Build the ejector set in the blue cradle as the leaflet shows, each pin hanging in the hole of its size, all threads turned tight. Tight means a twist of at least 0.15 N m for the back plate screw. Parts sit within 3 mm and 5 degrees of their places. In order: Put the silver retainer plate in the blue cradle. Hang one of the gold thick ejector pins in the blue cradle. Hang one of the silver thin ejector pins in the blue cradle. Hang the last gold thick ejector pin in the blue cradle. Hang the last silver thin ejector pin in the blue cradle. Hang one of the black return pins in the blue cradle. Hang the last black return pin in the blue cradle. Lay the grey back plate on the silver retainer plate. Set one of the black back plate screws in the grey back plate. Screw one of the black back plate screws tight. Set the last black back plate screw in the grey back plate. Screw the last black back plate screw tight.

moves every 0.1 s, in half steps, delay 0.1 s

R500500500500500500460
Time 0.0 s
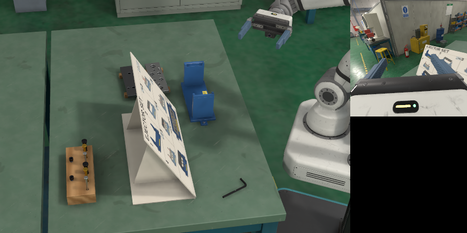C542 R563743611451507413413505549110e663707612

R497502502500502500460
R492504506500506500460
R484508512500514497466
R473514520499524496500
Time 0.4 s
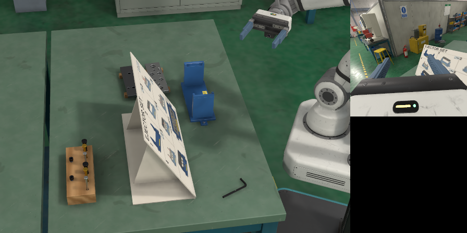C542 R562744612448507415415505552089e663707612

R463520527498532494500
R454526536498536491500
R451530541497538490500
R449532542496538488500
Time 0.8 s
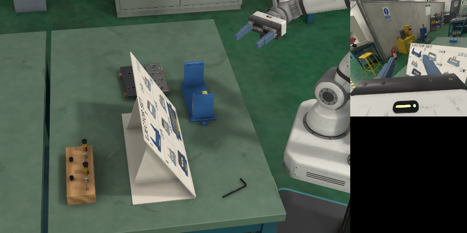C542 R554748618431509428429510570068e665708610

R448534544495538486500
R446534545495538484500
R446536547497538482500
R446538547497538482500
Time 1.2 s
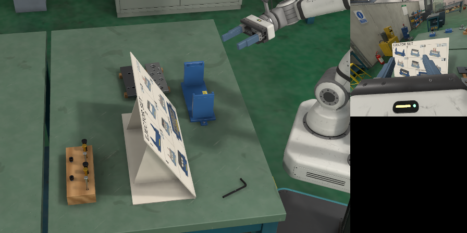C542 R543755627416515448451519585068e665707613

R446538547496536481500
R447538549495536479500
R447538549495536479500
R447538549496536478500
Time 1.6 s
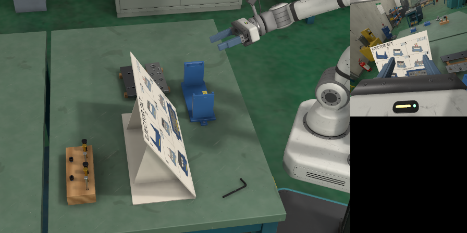C542 R532763637408526470478527594068e661706619

R448540548496534478500
R448538548497534480500
R450538547498534477500
R452538546498534477500
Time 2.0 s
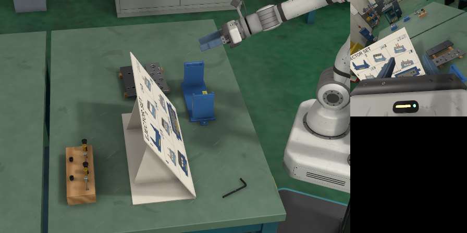C542 R521772647409540492505531595068e653703625

R454536546498534477500
R456536545499534478500
R456534545499534478500
R458534544499534478500
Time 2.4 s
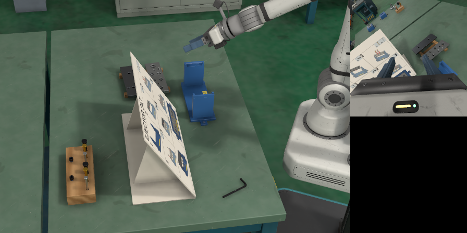C542 R511780657417555512533529590068e641702630

R459532542497534480500
R460532544497536480500
R461532541497536480500
R461532541497534480500
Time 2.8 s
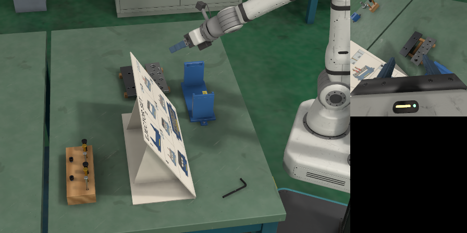C542 R503787665432567530558524578068e625702633

R462530540497534480500
R464530539497534480500
R464532539497536480500
R464532539497536482500
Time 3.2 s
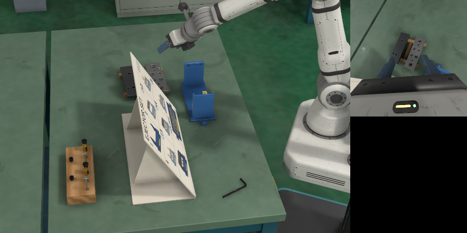C542 R495794673452577543578515560068e608706636

R464532536497536482500
R466534535495536484500
R465552533494534485500
R468578531495532486500
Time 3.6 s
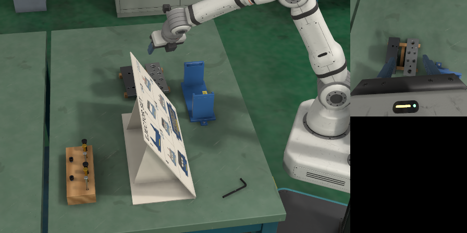C542 R488801681475583550593506537068e589713639

R476592525497524490500
R485590513498514494500
R495570506499506498500
R498548501
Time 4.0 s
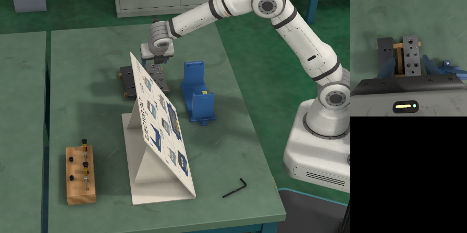C542 R483819685488586550597500523068e573725642

R500526500
hold
hold
hold
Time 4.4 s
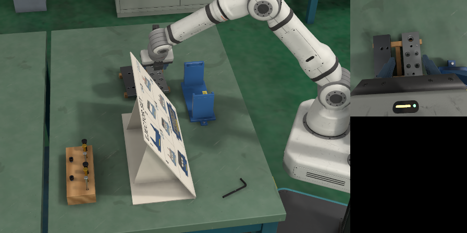C542 R483824685488585551597500522068e570727643

hold
R504508502
R509518506
R510528507
R510532507
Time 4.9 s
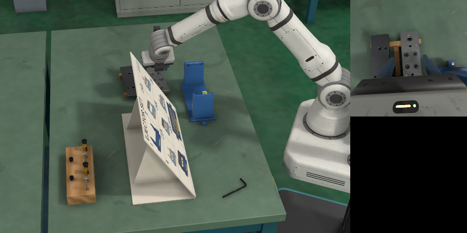C542 R484827686488585551597500522068e570727643

R506534505
R504534502
R503530500
R503524500
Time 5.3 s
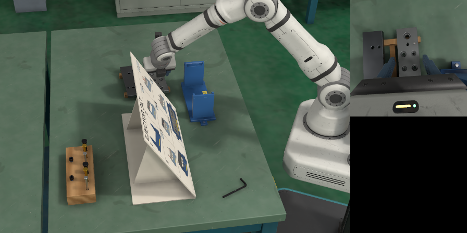C542 R485834687488585551597500522068e568729644

R500512500
hold
hold
R500500500500500500460
R500500500500500500460
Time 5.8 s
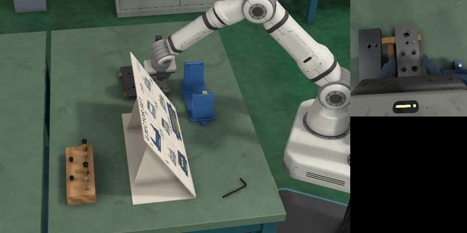C542 R486836687488585551597500522068e567731644

R500500500500500500460
R500498500500500500460
R500498500500500500460
R500498500500500500490
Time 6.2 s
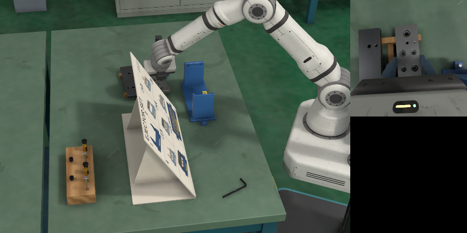C542 R485836687488585551597500522056e566731644

R500498500500500500490
R500498500500500500490
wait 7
R500496500
hold
hold
R500486500
R500474500
R500450500
R503432498
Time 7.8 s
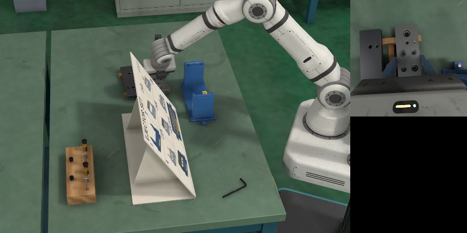C542 R485835687489586550597500522056e567730644

R506406495
R510396490
R522398476501502502500
R536412461
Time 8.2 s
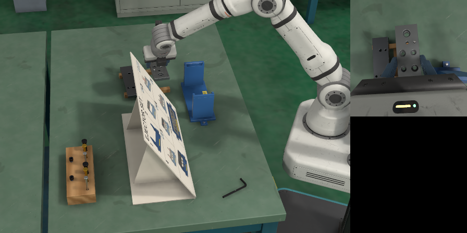C542 R486818686489586550597500522056e574724643

R553436444502506499500
R565458433502506499500
R570482426500508500500
R571492428500508500500
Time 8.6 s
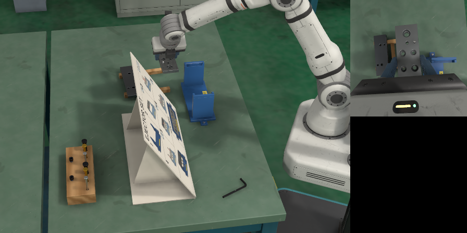C542 R496805676490586551598500519056e586715637

R564504435500506500500
R551510445500504500500
R534512462
R519512481500502500500
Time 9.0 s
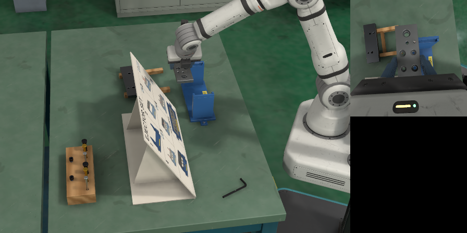C542 R509806663492586551599500515056e595710632

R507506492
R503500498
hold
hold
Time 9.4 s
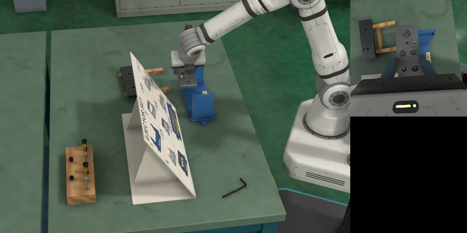C542 R511808660493586551599500514056e596710631

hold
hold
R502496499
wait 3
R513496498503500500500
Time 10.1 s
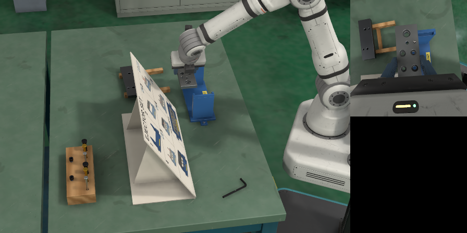C542 R511808660493586551599500514056e596710631

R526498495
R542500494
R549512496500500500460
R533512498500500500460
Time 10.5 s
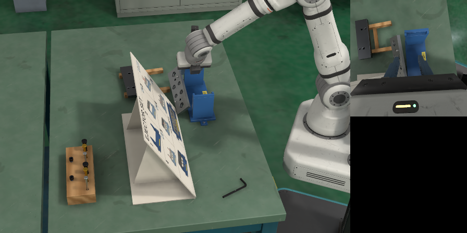C542 R517808659492585552599500514046e599708631

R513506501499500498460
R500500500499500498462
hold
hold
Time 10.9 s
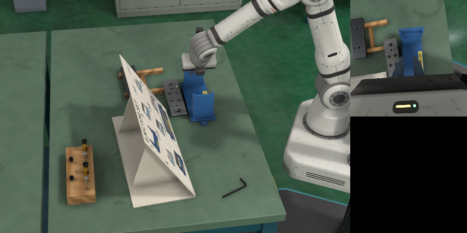C542 R520810659493585552599500514016e602708631

hold
R493504500500500500540
R483508500503498500540
R467514502506496501540
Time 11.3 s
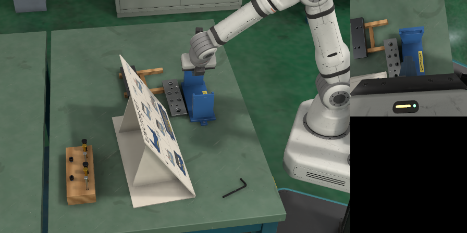C542 R519810659492585552599500514000e602708631

R451522501506494501540
R440536502507494502540
R434546501508494501540
R447550502508494501540
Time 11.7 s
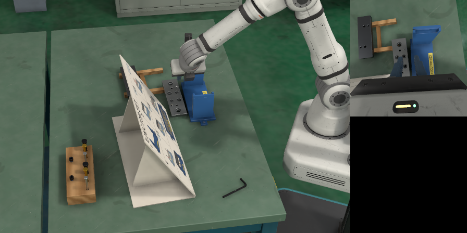C542 R509816660490583556598500518032e592712630

R466548500506494501532
R483536500
R493524500
hold
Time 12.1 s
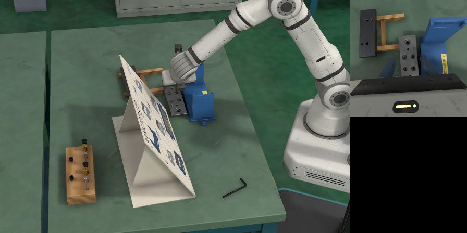C542 R502825660488581558598499521068e581718629

hold
R502500499
hold
hold
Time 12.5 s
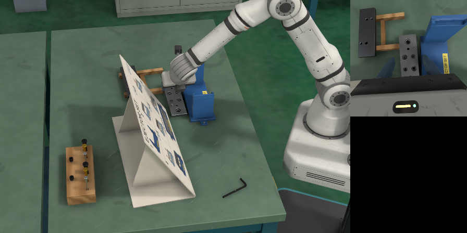C542 R502826660488581558598500521068e581718629

R500502500497500500500
R499508498493500500500
R500514497489500498500
R502520496485500496500
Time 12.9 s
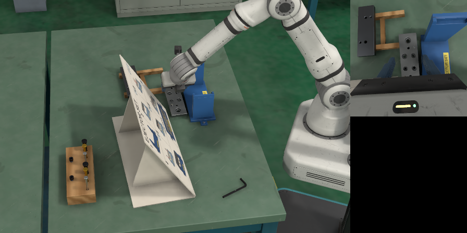C542 R502827660488582555598500521068e580718630

R501522494485500496500
R499524496487500499500
R500528500493500500500
R500530503497500500500
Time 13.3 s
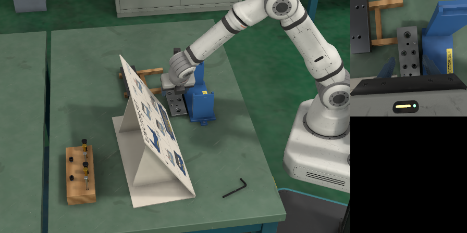C542 R502832659489588547598501521068e579719631

R500526503
R500520503
R501510502
hold
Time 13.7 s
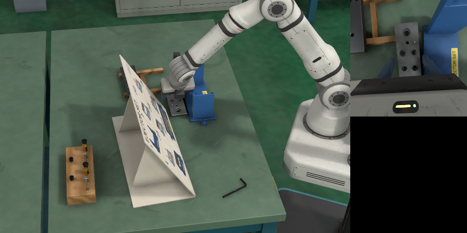C542 R502837660490588547598500521068e576721632

hold
R500500500500500500460
R500500500500500500460
R500500500500500500460
hold
R502500499500500500460
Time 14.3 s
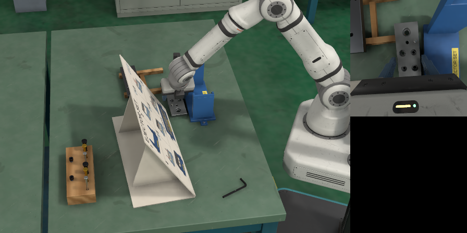C542 R502837660490588547598500521059e576722632

R500500500500500500490
R500500500500500500490
R500500500500500500490
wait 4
R500490500
R500474500
R500446500
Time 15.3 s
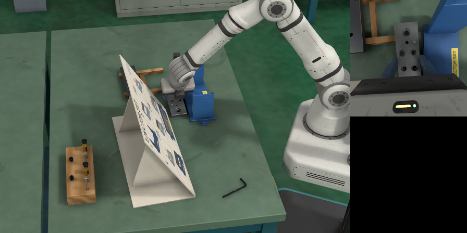C542 R502837660490588546598500521056e576721632

R502420499
R502398499
R503388500
R512384506497502500500
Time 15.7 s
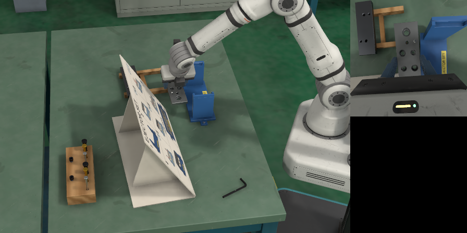C542 R502821660490588546598500521056e583716632

R524396512494504499500
R540438520489508498500
R551484525486510498500
R540512520489506498500
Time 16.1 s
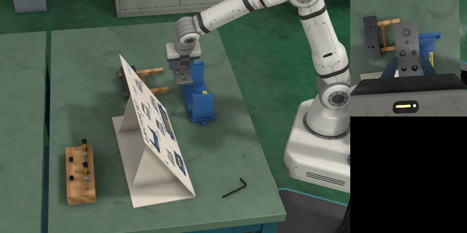C542 R508805662493591540599500517056e595710633

R520516510494504499500
R507508502
hold
R502494499
